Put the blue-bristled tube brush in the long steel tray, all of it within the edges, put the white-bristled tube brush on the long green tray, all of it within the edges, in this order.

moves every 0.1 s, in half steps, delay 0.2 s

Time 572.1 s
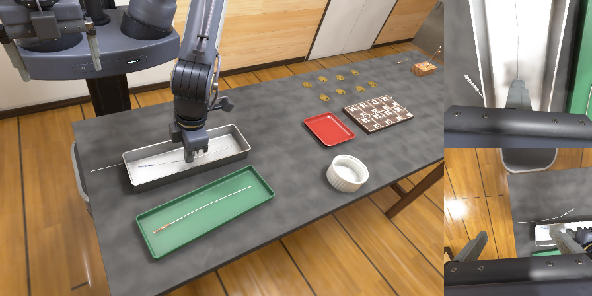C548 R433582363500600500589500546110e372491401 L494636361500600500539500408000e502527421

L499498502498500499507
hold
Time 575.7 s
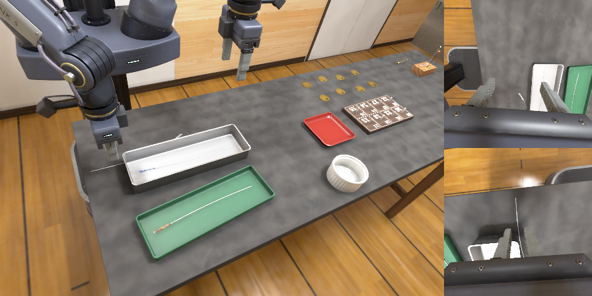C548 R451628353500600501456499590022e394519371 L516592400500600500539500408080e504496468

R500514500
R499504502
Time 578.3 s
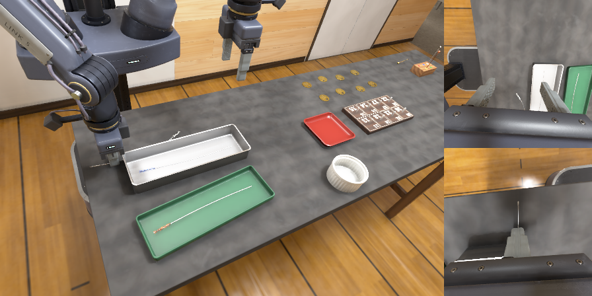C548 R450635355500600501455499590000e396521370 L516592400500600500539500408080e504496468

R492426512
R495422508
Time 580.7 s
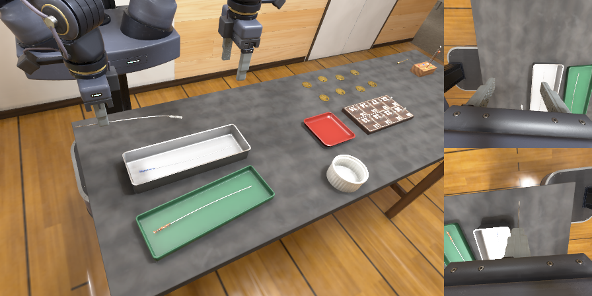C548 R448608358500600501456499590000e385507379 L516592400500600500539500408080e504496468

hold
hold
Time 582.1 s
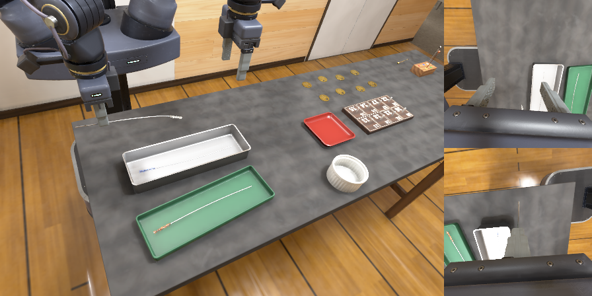C548 R448608358500600501456499590000e385507379 L516592400500600500539500408080e504496468

hold
hold
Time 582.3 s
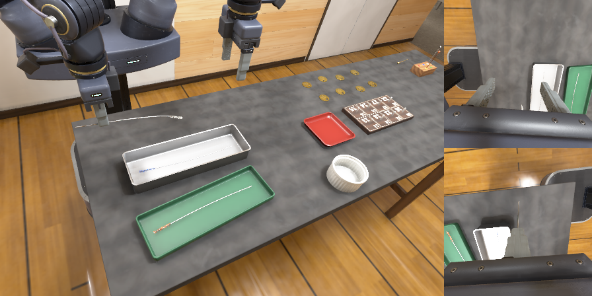C548 R448608358500600501456499590000e385507379 L516592400500600500539500408080e504496468

hold
hold
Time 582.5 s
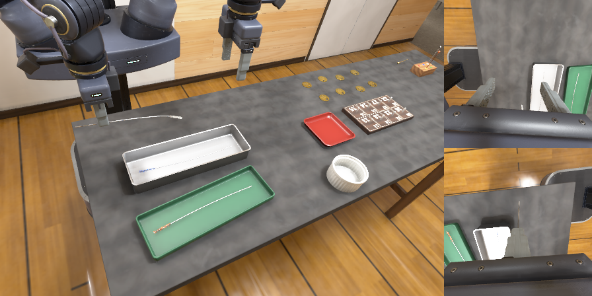C548 R448608358500600501456499590000e385507379 L516592400500600500539500408080e504496468

hold
hold
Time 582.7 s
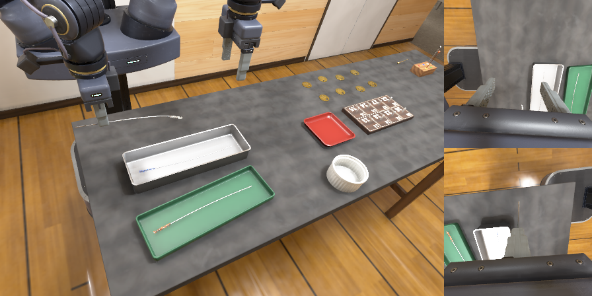C548 R448608358500600501456499590000e385507379 L516592400500600500539500408080e504496468

hold
hold
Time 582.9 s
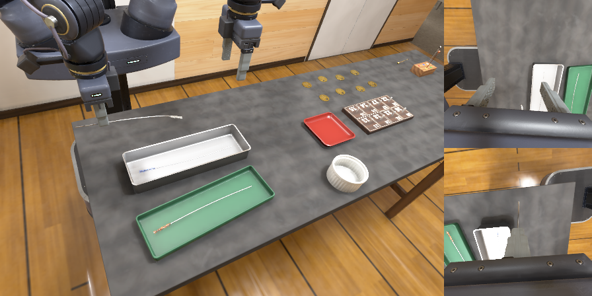C548 R448608358500600501456499590000e385507379 L516592400500600500539500408080e504496468

hold
hold
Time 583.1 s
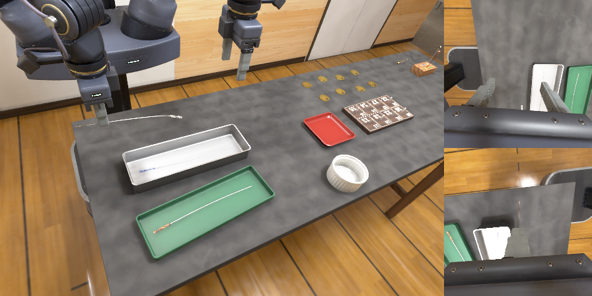C548 R448608358500600501456499590000e385507379 L516592400500600500539500408080e504496468

hold
hold
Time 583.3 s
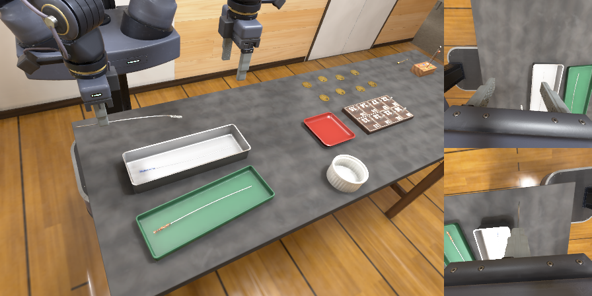C548 R448608358500600501456499590000e385507379 L516592400500600500539500408080e504496468

hold
hold
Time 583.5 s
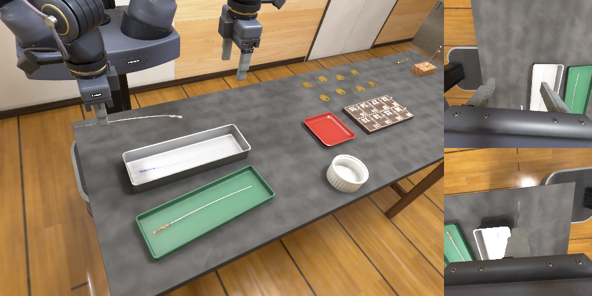C548 R448608358500600501456499590000e385507379 L516592400500600500539500408080e504496468

hold
hold
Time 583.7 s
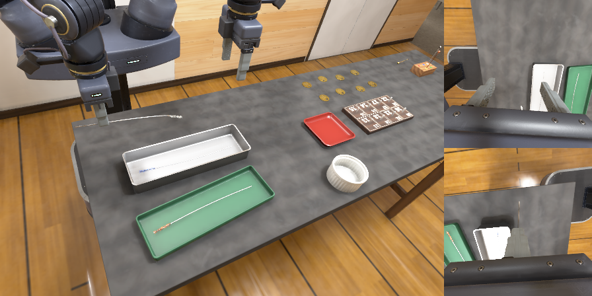C548 R448608358500600501456499590000e385507379 L516592400500600500539500408080e504496468

hold
hold
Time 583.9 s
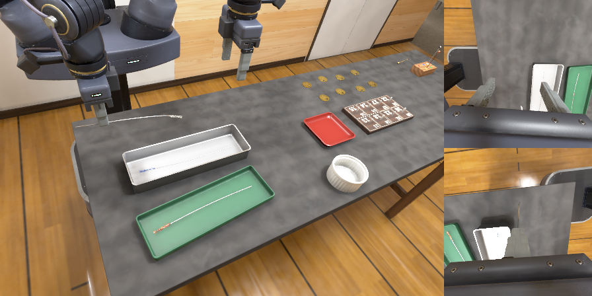C548 R448608358500600501456499590000e385507379 L516592400500600500539500408080e504496468

hold
hold
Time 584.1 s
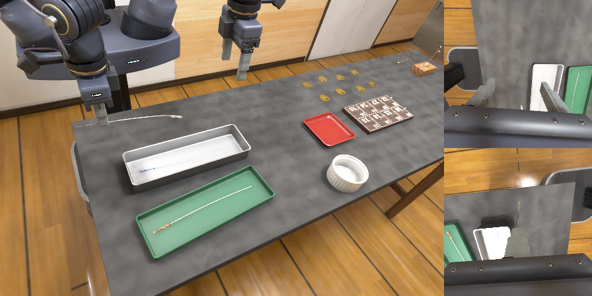C548 R448608358500600501456499590000e385507379 L516592400500600500539500408080e504496468

hold
hold
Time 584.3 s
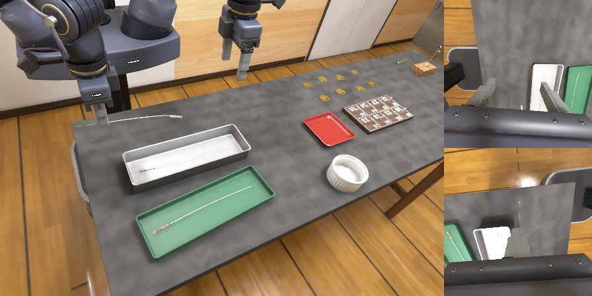C548 R448608358500600501456499590000e385507379 L516592400500600500539500408080e504496468

hold
hold
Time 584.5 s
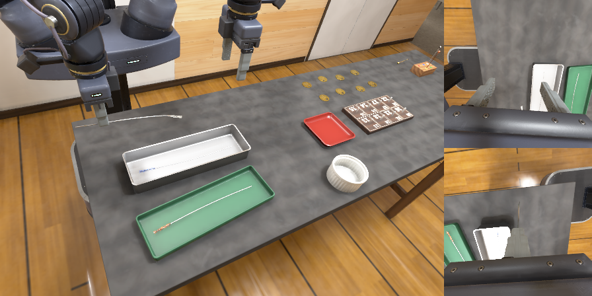C548 R448608358500600501456499590000e385507379 L516592400500600500539500408080e504496468

hold
hold
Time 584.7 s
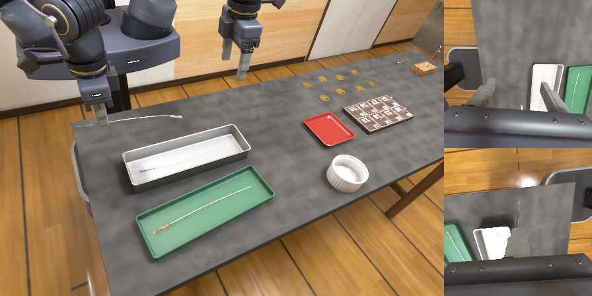C548 R448608358500600501456499590000e385507379 L516592400500600500539500408080e504496468

hold
hold
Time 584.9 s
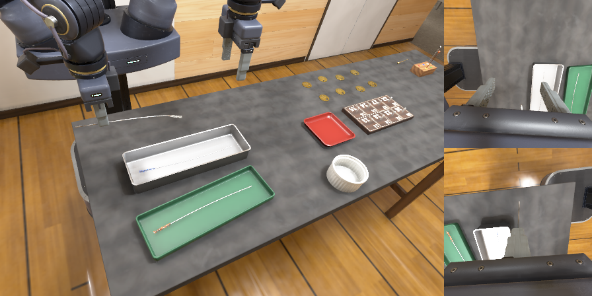C548 R448608358500600501456499590000e385507379 L516592400500600500539500408080e504496468

hold
hold
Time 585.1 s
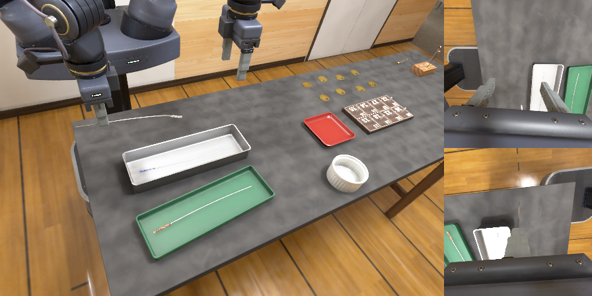C548 R448608358500600501456499590000e385507379 L516592400500600500539500408080e504496468

hold
hold
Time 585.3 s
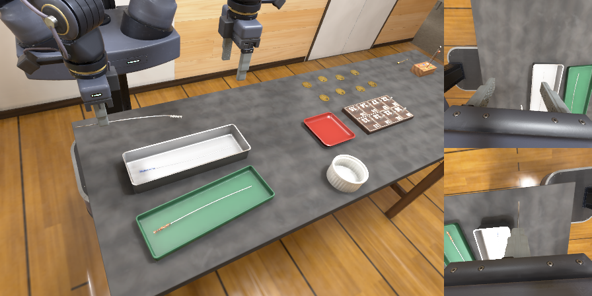C548 R448608358500600501456499590000e385507379 L516592400500600500539500408080e504496468

hold
hold
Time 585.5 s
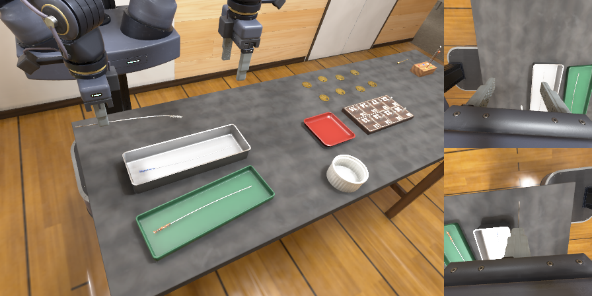C548 R448608358500600501456499590000e385507379 L516592400500600500539500408080e504496468

hold
hold
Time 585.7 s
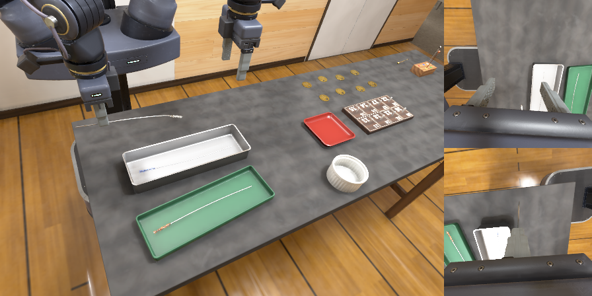C548 R448608358500600501456499590000e385507379 L516592400500600500539500408080e504496468

hold
hold
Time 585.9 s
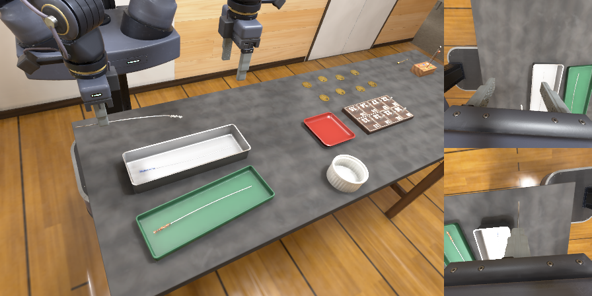C548 R448608358500600501456499590000e385507379 L516592400500600500539500408080e504496468

hold
hold
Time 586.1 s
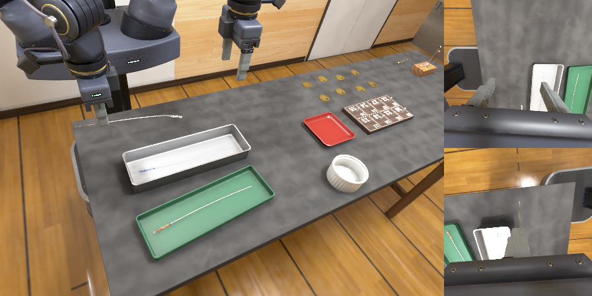C548 R448608358500600501456499590000e385507379 L516592400500600500539500408080e504496468

hold
hold
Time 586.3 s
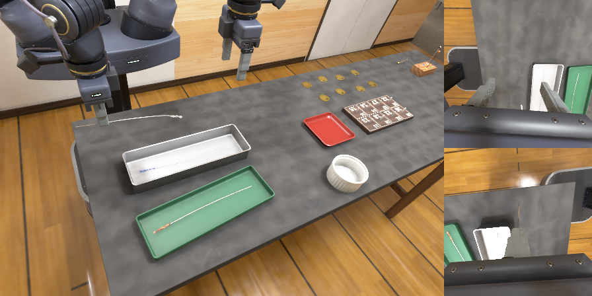C548 R448608358500600501456499590000e385507379 L516592400500600500539500408080e504496468

hold
hold
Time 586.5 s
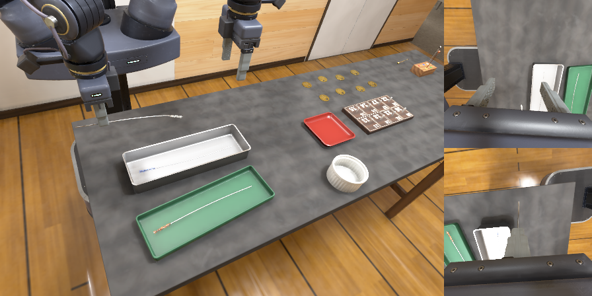C548 R448608358500600501456499590000e385507379 L516592400500600500539500408080e504496468

hold
hold
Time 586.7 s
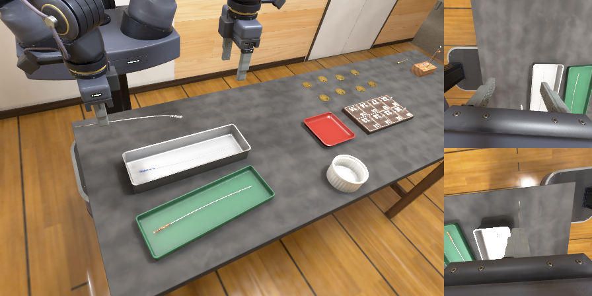C548 R448608358500600501456499590000e385507379 L516592400500600500539500408080e504496468

hold
hold
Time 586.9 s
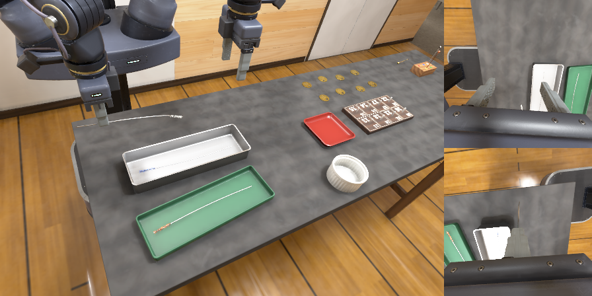C548 R448608358500600501456499590000e385507379 L516592400500600500539500408080e504496468

hold
hold
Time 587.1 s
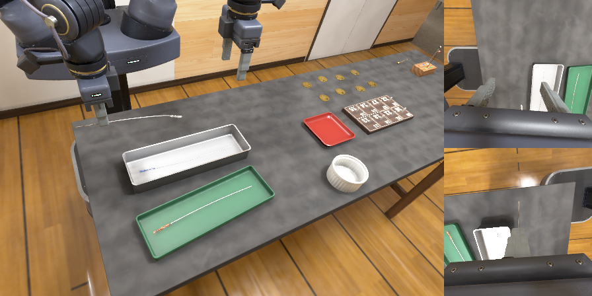C548 R448608358500600501456499590000e385507379 L516592400500600500539500408080e504496468

R510498492497500498500
R523498479495498497500
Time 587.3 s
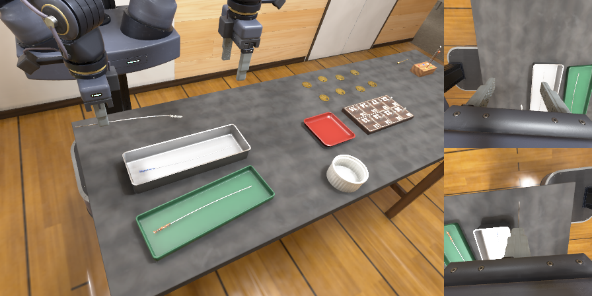C548 R448608358500600501456499590000e385507379 L516592400500600500539500408080e504496468

R543498463493498496500
R557500448492496495500
